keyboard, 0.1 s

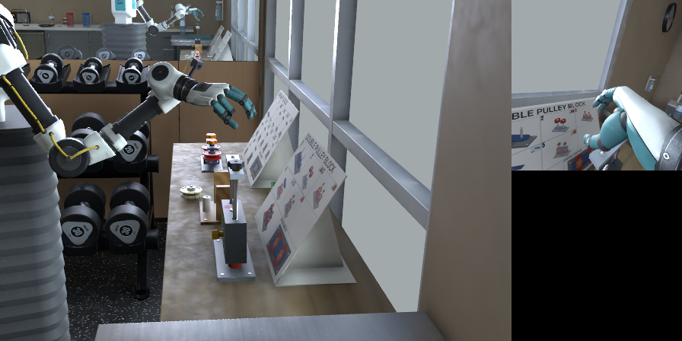R -28 318 1448, 68 73 -2, 55 -53 -64, 60, tips 15 10 124, 23 84 125, 6 84 125, -10 40 66, -22 39 60. Base. Camera 661, 1 30 95, 100 -2 0

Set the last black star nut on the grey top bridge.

-
